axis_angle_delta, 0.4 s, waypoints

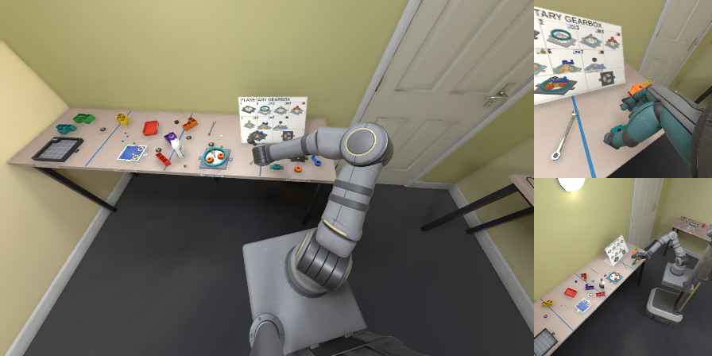R 538 3 113, 46 17 -87, 35 -94 0, 33, tips 13 8 104, 13 70 105, 5 37 62. Base. Camera 10 142 716, 55 -13 -82, -23 -97 0

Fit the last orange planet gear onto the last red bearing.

position: -5.5 -13.0 -3.6; rotation: -0.07 0.29 -0.95 16.9; gripper: 3.3; thumb: 0.0 -0.1 0.0; index: 0.0 0.1 0.0; middle: -0.1 0.0 0.0
base: 0.0 0.0 0.0
